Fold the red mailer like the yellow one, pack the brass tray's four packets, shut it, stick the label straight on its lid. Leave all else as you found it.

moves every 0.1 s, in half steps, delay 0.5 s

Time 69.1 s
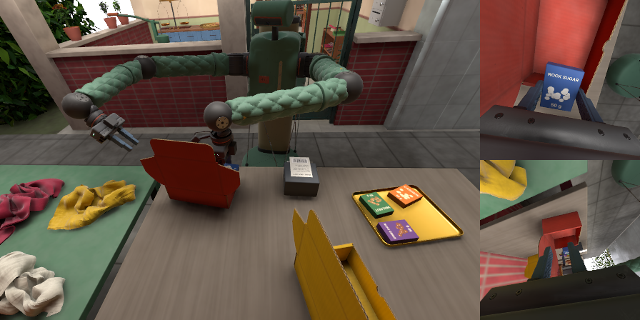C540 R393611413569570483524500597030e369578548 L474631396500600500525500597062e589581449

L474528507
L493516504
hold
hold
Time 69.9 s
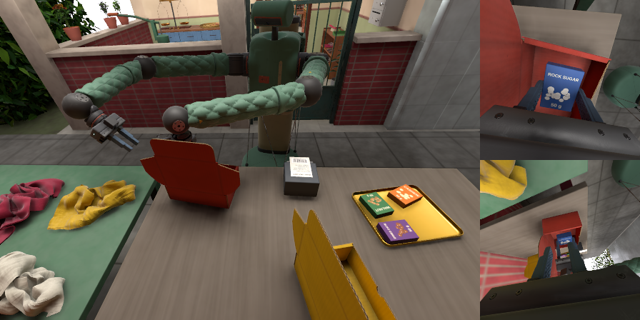C540 R393611413569570483524500597030e369578548 L443636403500600500525500597062e558585455

hold
hold
hold
L503526500
L503552500e489526499
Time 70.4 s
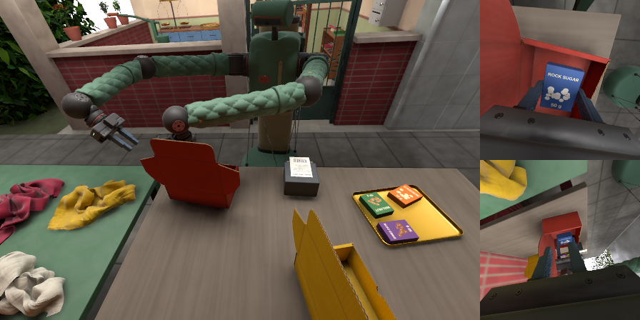C540 R393611413569570483524500597030e369578548 L443636403500600500525500597062e558585455

R503500500 L501574501
L500570503
L501560501
L503536500
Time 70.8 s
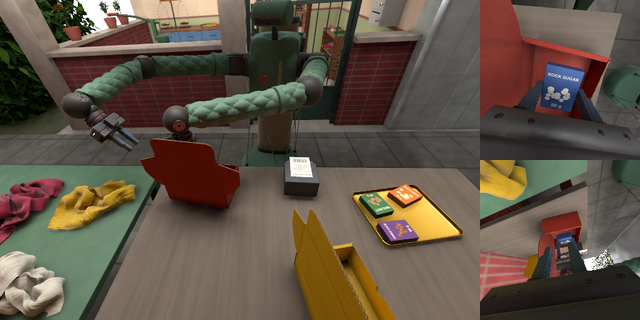C540 R393611413569570483524500597030e369578548 L443636403500600500525500597062e558585455

L501516501
L501504501500500500511
hold
hold
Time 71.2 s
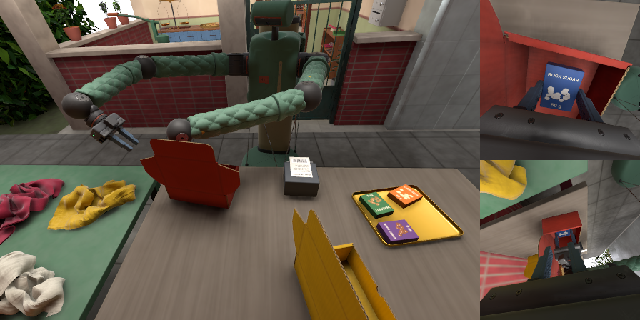C540 R393611413569570483524500597030e369578548 L443649403500600500525500597062e558591455

hold
L504494502
L504472502
L504444502e494472505
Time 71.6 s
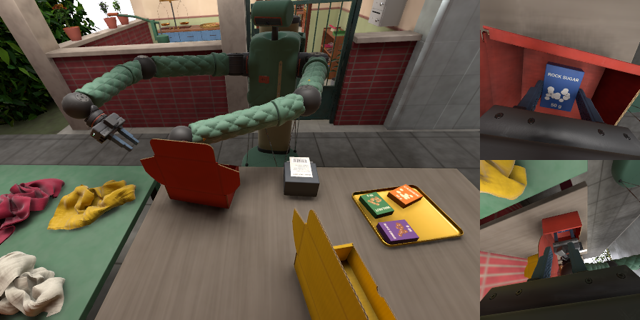C540 R393611413569570483524500597030e369578548 L443654403500600500525500597062e558594455

L503416500e491458508
L511406501e494454505
L543428494
L580456487
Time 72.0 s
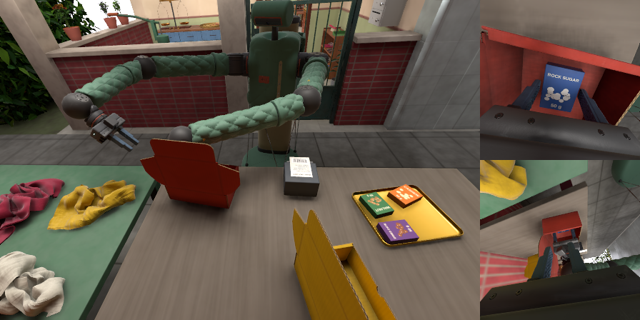C540 R393611413569570483524500597030e369578548 L443654403500600500525500597073e558594455

L604484481
L607492481e597494479
L606496483
L607494481
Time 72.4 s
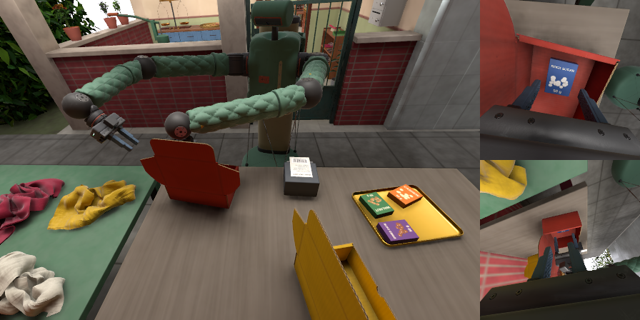C540 R393611413569570483524500597030e369578548 L444638403500600500525500597073e559585455

L610496481
L611496480e591502493
L607496481e584500497
L607494481e585500501
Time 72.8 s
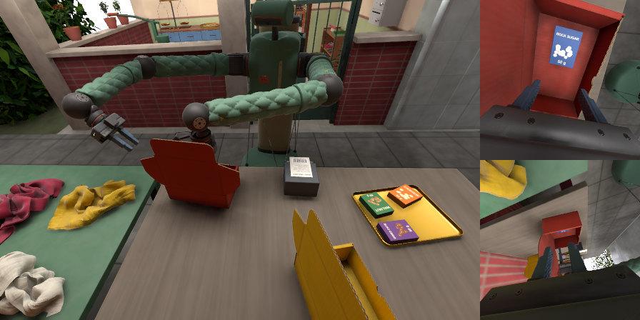C540 R394611413569570483524500597030e369578548 L463633399500600500525500597073e578582450

L607496481e585502504
L609496480500498500528e580504505
L609500480500494500500e580506508
L610504479500492500500e580512511
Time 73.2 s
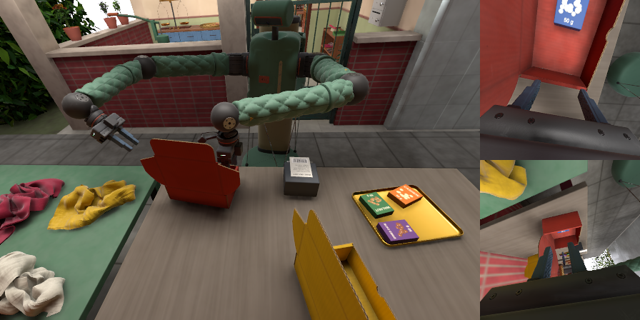C540 R393611413569570483524500597030e369578548 L485632395500600500525500597073e599582448

L609506477500490500500e573508512
L606510477501488499500e571510516
L604510478500484500500e569512516
L609514477500484500500e571514519
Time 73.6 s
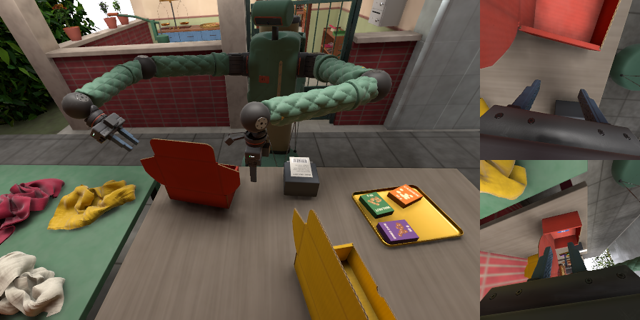C540 R393611413569570483524500597030e369578548 L507631391500600500524500597074e619581449

L606512477500484500500e563512519
L606512477500484500500e563512521
L606512477500484500500e556510520
L606510477500484500500
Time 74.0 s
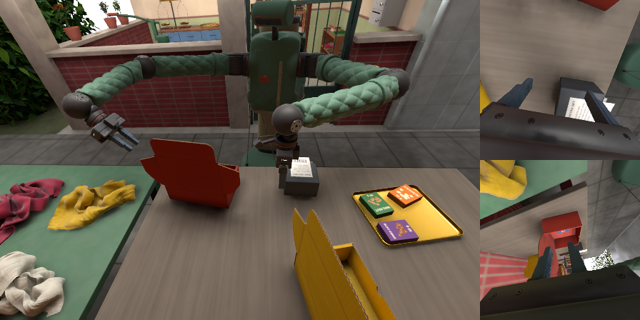C540 R393611413569570483524500597030e369578548 L529632386500600500517500598101e636582452

L607510476500482500500
L607512476500484500500
L606512477500484500500e543506521
L604512478499484499500
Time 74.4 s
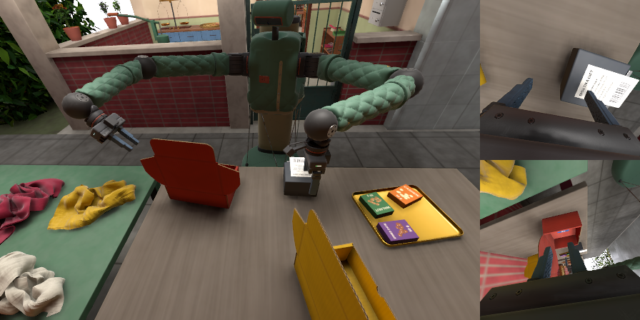C540 R393611413569570483524500597030e369578548 L551635381500600500505500600101e652584457

L603510477499484499500
L606512477500484500500
L590512480500486500500e528506516
L569508486500490500500
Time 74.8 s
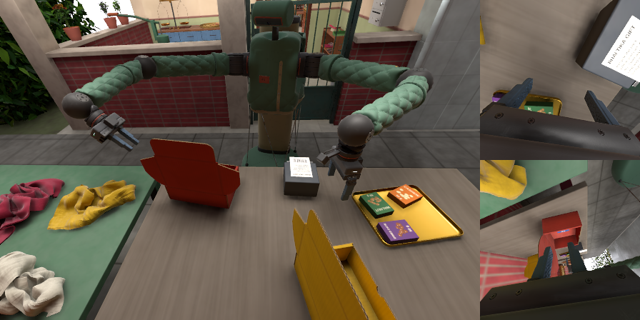C540 R394611413569570483524500597030e369578548 L576637375499600500492500600101e668587464

L539504492500494500500
L514502498
R501500501
hold
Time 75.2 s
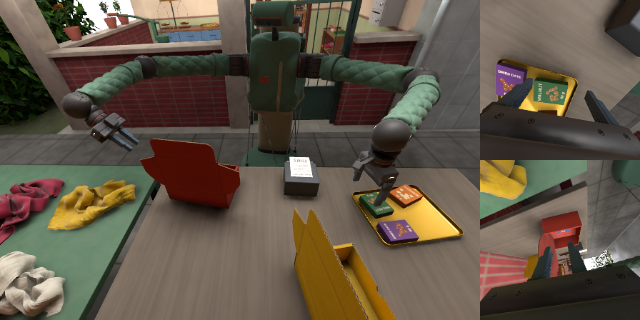C540 R394611413569570483524500597030e369578548 L596639370500600500482500598101e675589468

hold
hold
R500500503 L497500503
R498500504 L496500504
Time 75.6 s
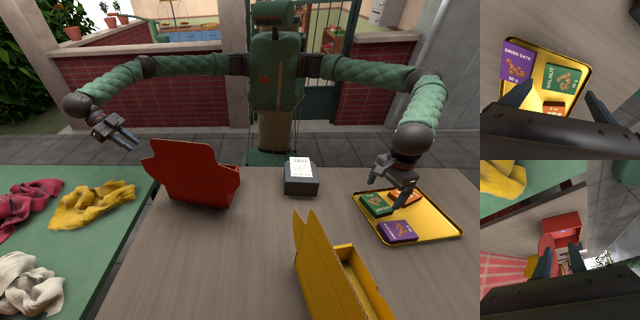C540 R394611413569570483524500597030e369578548 L605641368499600500477500597101e679589471

hold
hold
hold
L503518503
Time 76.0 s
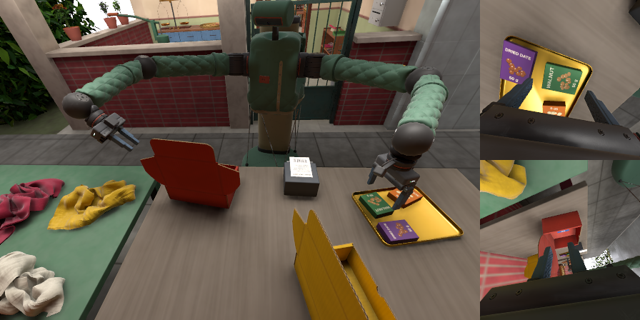C540 R394611413569570483524500597030e369578547 L605641368500600500477500597101e679589471

L503534503499502499500
L503546503
L503546503501502499495
L503542503
L501532501500500500495e494506497
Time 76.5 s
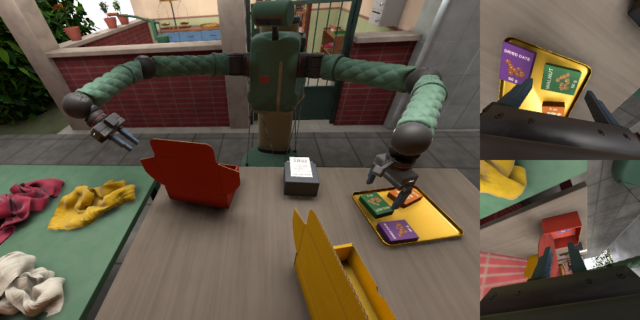C540 R393611413569570483524500597030e369578548 L604641368500600500477500597101e679589471

L501518501e496500498
L501504501499500501495e494500497
Re503502492 L500500503500500500500e492506497
L500500503500500500495
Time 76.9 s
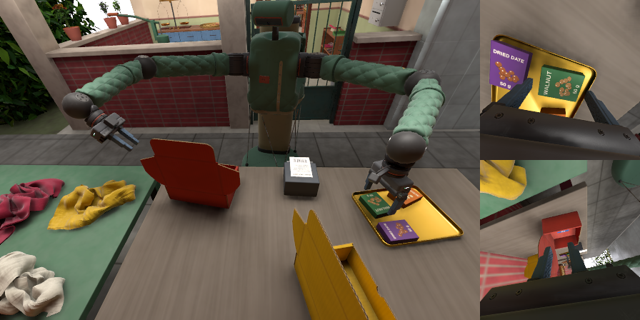C540 R393611413569570483524500597030e369578548 L605649368501600500478500598097e679592471

L499498501
L501498501500500500495
L500472500
L499444501500500500495
